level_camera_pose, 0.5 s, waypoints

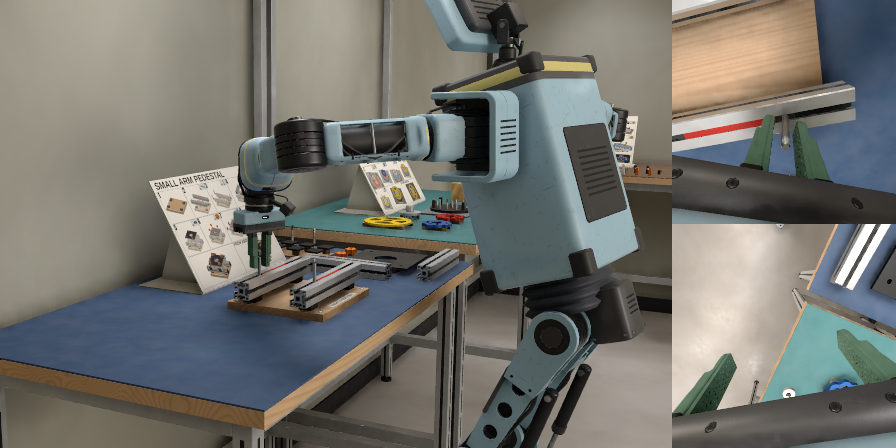R 453 312 2391, 0 100 0, -98 0 -18, 110. L -170 423 1881, 0 100 0, -76 0 -65, 22. Base. Camera 525, 0 17 98, 100 -1 0
R613578848500600500402500482110 L458606720500600500424500435022 B500500500

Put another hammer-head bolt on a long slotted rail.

L457599720500600500424500435022
